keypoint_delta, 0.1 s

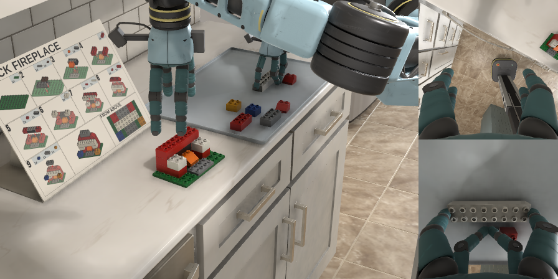R 174 789 1793, 0 100 0, 49 0 87, 112, tips 19 -69 129, 19 71 128, -19 5 130, -19 -6 130. L -60 452 925, 0 100 0, 8 0 100, 112, tips 19 66 131, 19 -66 131, -19 -66 131, -19 66 131. Base. Camera 1726, -1 48 88, 100 1 0

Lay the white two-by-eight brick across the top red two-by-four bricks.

R501495499502500505497499497t500516505i500472508m500484491r500516491 L500500500500500500500500500 B500500500
